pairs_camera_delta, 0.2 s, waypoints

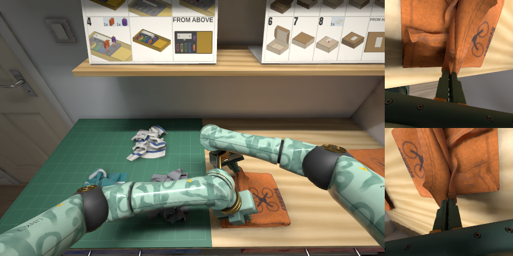R 170 160 636, 52 63 58, -85 38 36, 2. L 167 277 510, 53 63 57, 85 -39 -36, 4. Base. Head 0 43. Camera 1408, 0 -73 -68

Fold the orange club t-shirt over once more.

R: position x=+15 y=+1 z=+0 rotation rx=+0.0 ry=+0.1 rz=-0.1 grip=+2 | L: position x=+15 y=+0 z=+0 rotation rx=+0.1 ry=+0.1 rz=-0.1 grip=+1 | base forward=+0 left=+14 turn_left=+0.0 | head pan=+0.0 tilt=+0.1
